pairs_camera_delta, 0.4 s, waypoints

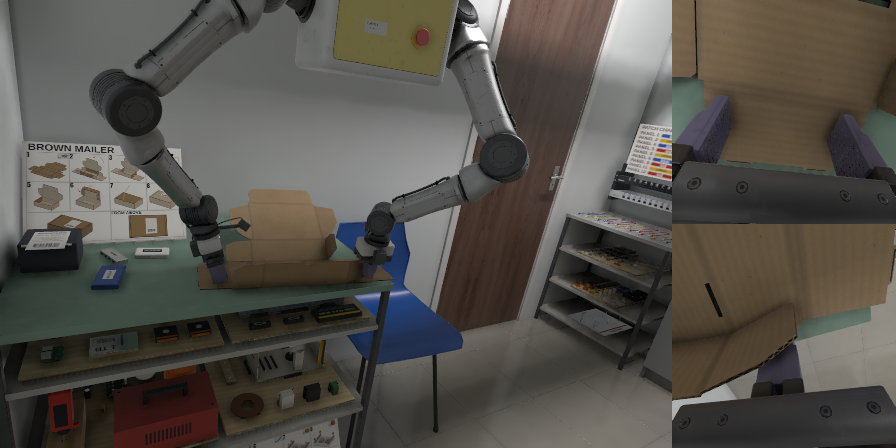R 91 136 1140, -18 87 46, 94 1 35, 0. L -317 121 1084, 16 90 41, 34 34 -88, 94. Base. Camera 1332, 13 -94 -31

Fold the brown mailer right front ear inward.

R: position x=-52 y=-23 z=+31 rotation rx=-6.7 ry=-0.1 rz=-2.5 grip=+1 | L: position x=-1 y=+10 z=+3 rotation rx=+0.2 ry=-0.6 rz=-0.5 grip=+1 | base forward=+0 left=+0 turn_left=+0.0
